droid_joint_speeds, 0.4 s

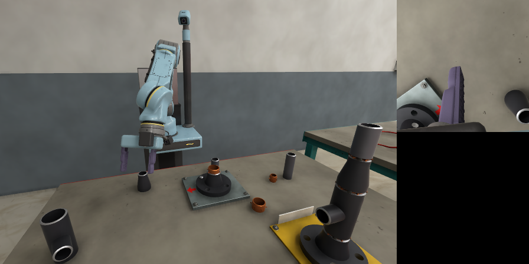R joints -2 43 -17 81 -2 39 2, 721 -117 161, 38 -18 -90, -42 -91 0, 66. Torso joints 439. Base. Camera 1163 -113 406, -91 28 -32, 29 96 0

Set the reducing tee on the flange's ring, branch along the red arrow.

[0.94, 0.20, 0.86, -0.50, -0.08, 0.36, -1.66, 0.08, 0.000, 0.000, 0.000, 0.000]
